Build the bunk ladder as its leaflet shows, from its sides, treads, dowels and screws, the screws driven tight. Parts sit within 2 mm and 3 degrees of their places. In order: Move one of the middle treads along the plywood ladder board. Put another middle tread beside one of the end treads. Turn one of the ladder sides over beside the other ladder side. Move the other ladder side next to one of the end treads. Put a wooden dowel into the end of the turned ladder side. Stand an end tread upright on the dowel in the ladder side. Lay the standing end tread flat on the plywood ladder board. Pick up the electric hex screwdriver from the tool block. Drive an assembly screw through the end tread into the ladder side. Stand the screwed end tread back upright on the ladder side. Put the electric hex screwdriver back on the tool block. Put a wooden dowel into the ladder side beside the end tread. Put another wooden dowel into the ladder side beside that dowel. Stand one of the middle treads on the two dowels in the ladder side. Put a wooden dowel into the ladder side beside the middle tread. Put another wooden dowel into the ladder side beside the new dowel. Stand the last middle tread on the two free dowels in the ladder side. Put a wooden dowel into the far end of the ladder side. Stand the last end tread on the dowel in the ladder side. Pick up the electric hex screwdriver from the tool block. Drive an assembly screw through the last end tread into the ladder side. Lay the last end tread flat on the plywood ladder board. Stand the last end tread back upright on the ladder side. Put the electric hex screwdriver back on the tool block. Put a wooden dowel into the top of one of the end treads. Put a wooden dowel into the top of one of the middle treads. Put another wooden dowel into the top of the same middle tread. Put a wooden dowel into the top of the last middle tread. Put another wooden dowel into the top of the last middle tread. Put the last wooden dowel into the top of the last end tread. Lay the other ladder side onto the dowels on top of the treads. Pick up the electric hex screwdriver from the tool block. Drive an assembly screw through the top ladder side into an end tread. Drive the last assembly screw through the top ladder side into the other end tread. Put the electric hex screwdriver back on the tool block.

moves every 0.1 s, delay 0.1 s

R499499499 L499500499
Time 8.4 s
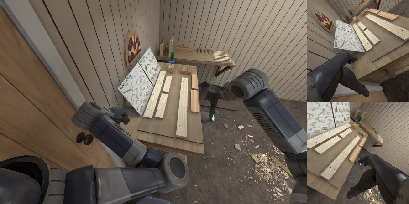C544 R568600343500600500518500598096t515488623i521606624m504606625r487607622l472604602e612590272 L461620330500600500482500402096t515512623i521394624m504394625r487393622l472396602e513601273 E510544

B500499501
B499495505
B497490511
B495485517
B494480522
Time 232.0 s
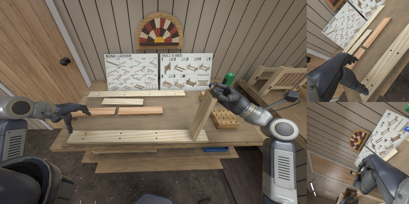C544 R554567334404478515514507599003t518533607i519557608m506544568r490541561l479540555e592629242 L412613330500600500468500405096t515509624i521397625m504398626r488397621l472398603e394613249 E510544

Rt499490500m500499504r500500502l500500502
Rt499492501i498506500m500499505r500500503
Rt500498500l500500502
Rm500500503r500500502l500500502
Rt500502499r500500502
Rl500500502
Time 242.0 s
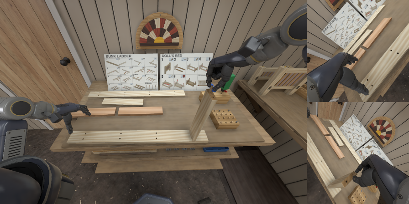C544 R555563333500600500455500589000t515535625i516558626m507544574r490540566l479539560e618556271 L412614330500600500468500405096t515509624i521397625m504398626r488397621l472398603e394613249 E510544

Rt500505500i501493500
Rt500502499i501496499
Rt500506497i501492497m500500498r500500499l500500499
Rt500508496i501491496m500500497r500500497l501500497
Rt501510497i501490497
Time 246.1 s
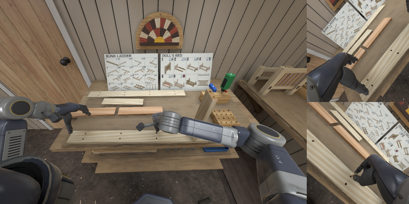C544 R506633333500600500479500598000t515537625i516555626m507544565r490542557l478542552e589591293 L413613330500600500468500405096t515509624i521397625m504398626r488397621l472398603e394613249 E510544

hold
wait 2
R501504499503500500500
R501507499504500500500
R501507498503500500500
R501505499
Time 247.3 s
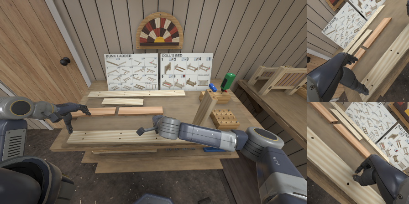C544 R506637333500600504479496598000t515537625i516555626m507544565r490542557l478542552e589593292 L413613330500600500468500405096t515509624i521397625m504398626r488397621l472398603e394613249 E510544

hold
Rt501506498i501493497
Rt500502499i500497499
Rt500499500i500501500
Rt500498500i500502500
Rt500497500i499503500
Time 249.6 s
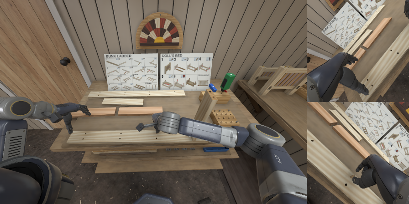C544 R505634334500600500479500598008t515531625i515564626m506544575r490540566l479539559e589590293 L413613330500600500468500405096t515509624i521397625m504398626r488397621l472398603e395613249 E510544

R499500508
R500504504
R500507500
R501510499
R501512499
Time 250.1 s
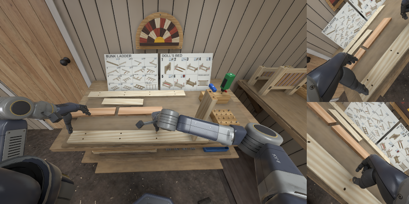C544 R505636337500600500479500598009t514530625i515564626m506544575r490540566l479539559e588591294 L413613330500600500468500405096t515509624i521397625m504398626r488397621l472398603e394613249 E510544

R501514499
R502516500t502500500
R502514500
hold
Rt503500500
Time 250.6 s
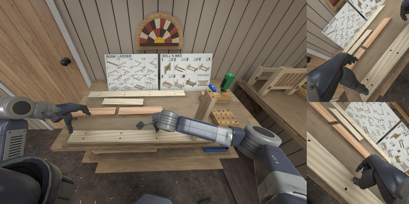C544 R505637338500600500479500598009t514530623i515564626m506544575r490540566l479539559e588592294 L413613330500600500468500405096t515509624i521397625m504398626r488397621l472398603e394613250 E510544

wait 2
Rt504501501
hold
R501508499
R501502499
R502492499502500500500t504501501e503494501
R503480497503499499500t503501501
R508469495507498495500t500501501
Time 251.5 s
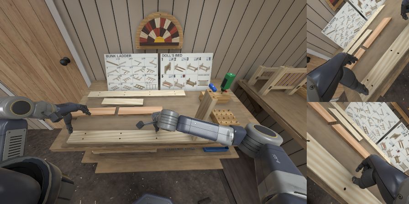C545 R505633337501600501479499598008t518531625i515564626m506544575r490540566l479539559e588589293 L413613330500600500468500405096t515509624i521397625m504398626r488397621l472398603e394613248 E510544

R513464493509497493500t498500500
R518462494509496493500e512475501
R523461496508496493500t498499499
R526459501504496495500
R528458506499498498500
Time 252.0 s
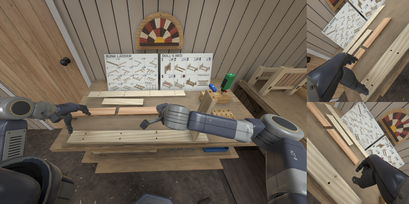C544 R516613336512598516471488595009t515530624i515564626m506544575r490540566l479539559e595578293 L413613330500600500468500405096t515509624i521397625m504398626r488397621l472398603e395613249 E510544

R528458512493499501500e519479491
R528460517489500504500e515480492
R528462522488502506500
R528464525487503506500
R530466526488504505500
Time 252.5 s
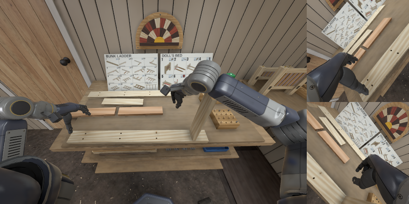C544 R531591346505600497473505596009t515530624i515564626m506544575r490540566l479539559e601568290 L412613330500600500468500405096t515509624i521397625m504398626r488397621l472398603e394613249 E510544

R532470526490504504500
R537476525493504502500
R541483523495504501500e503488497
R545493518499503499500e509492493
R548502513501502498500e515501487
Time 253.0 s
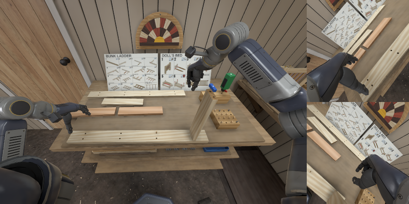C545 R551581358501599484479516597009t515530624i515564626m506544575r490540566l479539559e603561289 L412614329500600500468500405096t515509624i521397625m504398626r488397621l472398603e395613248 E510544

R549510508503501498500
R549517504504500498500
R547521501504498498500
R545525498504497498500e520520476
R544528496504497499500
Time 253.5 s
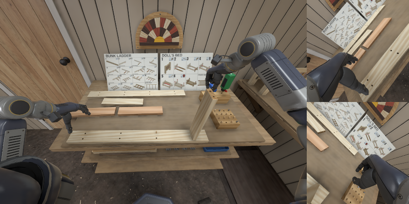C545 R576590361504599490478510597009t515530624i515564626m506544575r490540566l479539559e613569278 L412613330500600500468500405096t515509624i521397625m504398626r488397621l472398603e394613249 E510544

R543530495504497500500
R542531494503497500500
R541532493503497500500
R540533492502496501500e508521477
R539534491502496502500
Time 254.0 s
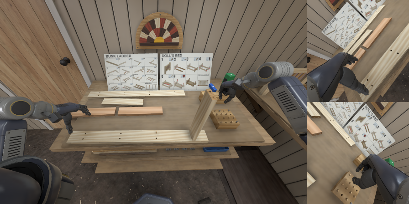C544 R599607359504600496472505596009t515530624i515564626m506544575r490540566l479539559e619583265 L412613330500600500468500405096t515509624i521397625m504398626r488397621l472398603e394613249 E510544

R538534491502496502500
R537535491502496502500
R536533491502496502500
R533530492502496502500
R524522494
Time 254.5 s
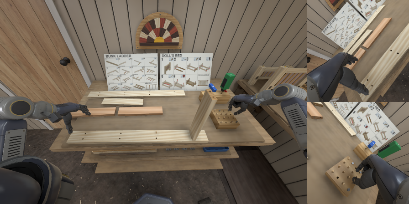C544 R619626355500600499464500593009t515530624i515564626m506544575r490540566l479539559e619593258 L412613330499600500468500405096t515509624i521397625m504398626r488397621l472398603e394613249 E510544

R515513496501499500500
R507505498
hold
hold
hold
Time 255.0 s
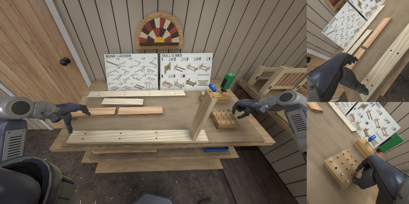C544 R623629354500600500464500593009t515530624i515564626m506544575r490540566l479539559e619594257 L412613330499600500468500405096t515509624i521397625m504398626r488397621l472398603e394613249 E510544

hold
R499499499
R498499499
Re501497500
hold
hold
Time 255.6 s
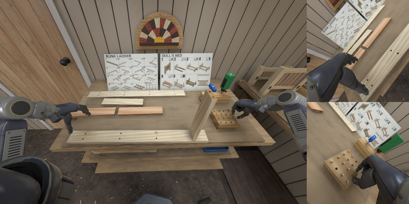C544 R622630354500600500464500593009t515530624i515564626m506544575r490540566l479539559e619594257 L412613330499600500468500405096t515509624i521397625m504398626r488397621l472398603e394613249 E510544

hold
R500504500500499500500
R500509500
R500511500
R500510499
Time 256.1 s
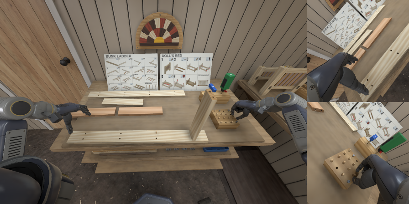C544 R622633354500600500463500593009t515530624i515564626m506544575r490540566l479539559e618595257 L412613330499600500468500405096t515509624i521397625m504398626r488397621l472398603e394613249 E510544

R500506499
hold
hold
Rt500505500i501493499
hold
Ri501493500
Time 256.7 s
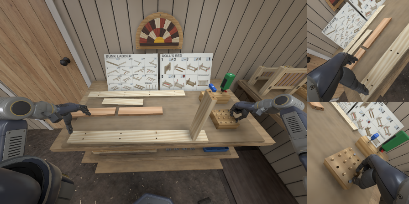C544 R623634354500600500463500593006t515532624i516561626m506544575r490540566l479539559e618596257 L412613330499600500468500405096t515509624i521397625m504398626r488397621l472398603e394613249 E510544

Rt500504500i500496500
Rt500504500i500496500
Rt500504500i501494500
Rt500501499i501497499
Rt500506498i501493497m500500498r500500498l500500499
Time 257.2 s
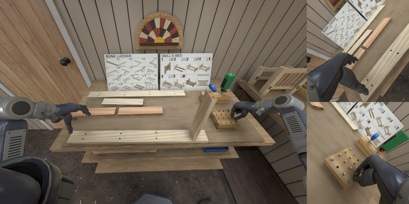C544 R623634354500600500463500593000t515536625i516556627m506544575r490540566l479539559e618596257 L412613330499600500468500405096t515509624i521397625m504398626r488397621l472398603e394613249 E510544

Rt501507497i501492496m500500497r500500497l501500497
Rt501511498i501491497m500500497
Rm500500497r500500497
Rt501509498m500500497r500500497l500500498
Rm500500497l500500498
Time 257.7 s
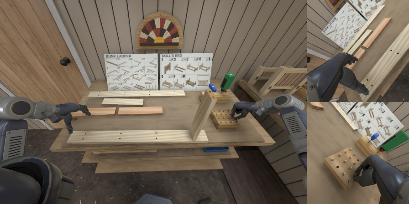C544 R623634354500600500463500593000t515537625i516555626m506544571r490540562l479539557e618596257 L412613330499600500468500405096t515509624i521397625m504398626r488397621l472398603e394613249 E510544

Rm500500497r500500497l500500498
R500498499m500500497l500501498
R500494499
R500488499m500500497r500501499l500501498
R500482499t501508498
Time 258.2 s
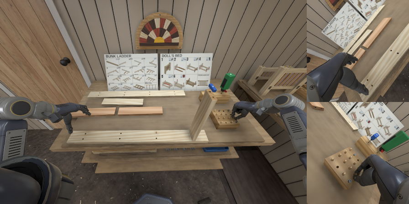C544 R622633354500600500463500593000t515537625i516555626m506544566r490540559l479540553e618595257 L412613330499600500468500405096t515509624i521397625m504398626r488397621l472398603e394613249 E510544

R500478499t501506499i501493498m500500499r499502500l500501500
R499476498m500500502l500500501
R495475494501500502500t501506498r500501501e506490497
R488477487501501504500m500500502r500500501l501499501
R480480477502502505500
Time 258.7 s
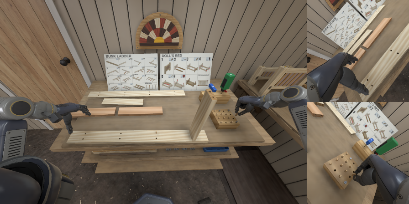C544 R620620352497600501463498593000t515537625i516555627m506544567r490542559l478541554e621591255 L412613330499600500468500405096t515509624i521397625m504398626r488397621l472398603e394613249 E510544

R472483468504503508500
R467487462504504510500
R465492460504505510500e494526462
R465497460503506510500t501507498e490526461
R465500459503506509500t501508498i502492497e485529462
